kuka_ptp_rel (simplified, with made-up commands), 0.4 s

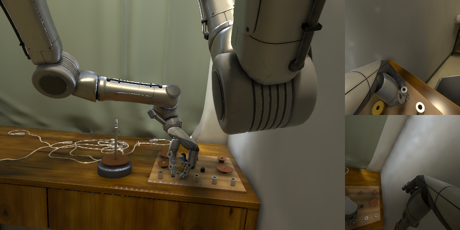R joints 34 -9 -33 113 -15 -115 35, 562 13 370, 0 0 -100, 100 0 0, 104, tips 9 -10 133, 25 112 135, 7 113 135, -11 113 131. L joints 21 28 -34 83 76 -72 -43, 498 146 28, -35 -13 -93, -29 96 -2, 5, tips 16 -34 134, 17 -63 135, 7 -47 79, -11 -44 71. Torso joints 888. Camera 26 -244 323, 72 67 -18, 69 -73 7

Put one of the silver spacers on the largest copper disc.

L: PTP_REL {A1 -0.15, A2 0.69, A3 0.28, A4 2.11, A5 -0.03, A6 -0.66, A7 1.56}
L: GRIP(0.0)
L: SET_thumb({thumb_x 0.0, thumb_y -5.1, thumb_z -1.7})
L: SET_index({index_x 1.1, index_y 5.4, index_z -1.2})
L: SET_middle({middle_x 0.1, middle_y -0.2, middle_z -3.6})
L: SET_ring({ring_x 0.0, ring_y 0.4, ring_z -2.3})
